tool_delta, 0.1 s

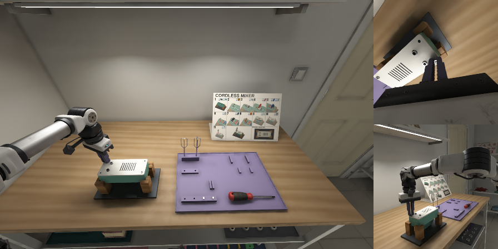R -354 491 402, 0 100 0, -92 0 39, 8. Base. Camera 632, 0 60 80, 100 0 0

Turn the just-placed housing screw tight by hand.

R500500500500500502493
